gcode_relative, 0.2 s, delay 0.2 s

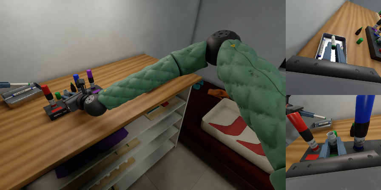R 654 354 57, 53 83 -17, 84 -54 0, 20. L 693 648 95, 74 -53 -42, -58 -81 0, 12. Base. Camera 146 6 434, 81 -1 -59, -1 -100 1

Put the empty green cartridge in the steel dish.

T1 G91 G1 X0.0 Y0.0 Z0.0 A0.0 B0.0 C0.0 S0.5
T2 G91 G1 X0.4 Y-0.2 Z-19.5 A0.0 B0.0 C0.0 S0.0
